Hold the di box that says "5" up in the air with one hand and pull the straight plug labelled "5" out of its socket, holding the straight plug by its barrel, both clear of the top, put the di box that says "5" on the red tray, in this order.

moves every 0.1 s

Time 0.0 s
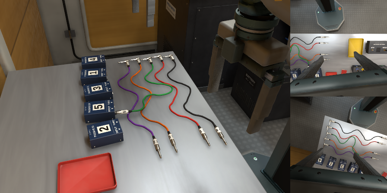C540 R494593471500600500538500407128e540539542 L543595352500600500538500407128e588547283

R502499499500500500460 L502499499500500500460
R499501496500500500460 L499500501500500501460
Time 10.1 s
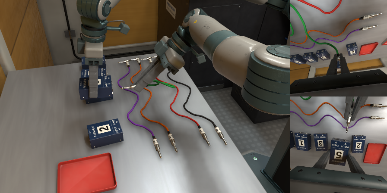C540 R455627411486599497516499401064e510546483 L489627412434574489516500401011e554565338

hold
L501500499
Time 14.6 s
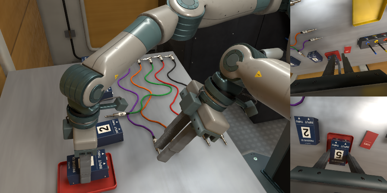C540 R457645349486599497524501403064e522568416 L505622343444583491516500401026e589560279

L501499500
hold
hold
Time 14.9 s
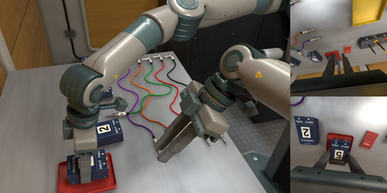C540 R457646349486599497524501403064e522568415 L505622343444583491516500401026e589560279

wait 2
R503497504
R504497505 L500499503
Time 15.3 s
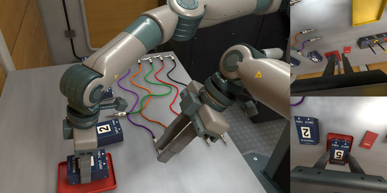C540 R457646349486599497524501403064e522568416 L505622343444583491516500401026e589560279

hold
hold
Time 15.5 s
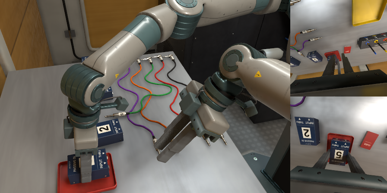C540 R457646350486599497524501403064e521567417 L505622343444583491516500401026e589560279

hold
hold
R502498502
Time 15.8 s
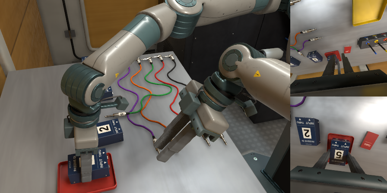C540 R457645350486599497524501403064e521567417 L505622344444583491516500401026e589560280

R502502502500499500500
R502507503
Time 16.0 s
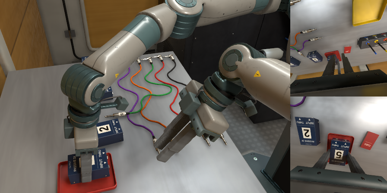C540 R457646350487599497525501403064e521568417 L505622344444583491516500401026e589560280

R502510503499498500500
R502511503
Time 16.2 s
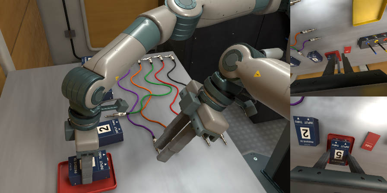C540 R457648350487599497526500403064e521569417 L505622344444583491516500401026e589560280

R502509503
R502506503
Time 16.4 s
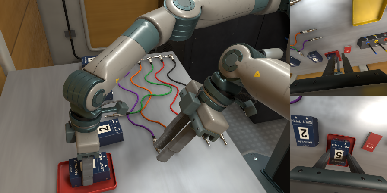C540 R457650350487599496526500404064e521570418 L505622344445583491516500401026e589560280

hold
hold
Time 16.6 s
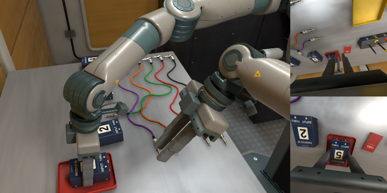C540 R457651350487599496526500404064e521570418 L505622344444583491516500401026e589560280

hold
hold
R502499502500500500513
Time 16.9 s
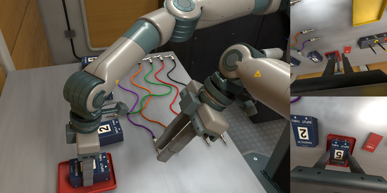C540 R457651350487599496526500404064e521570418 L505622344444583491516500401026e589560280

hold
hold
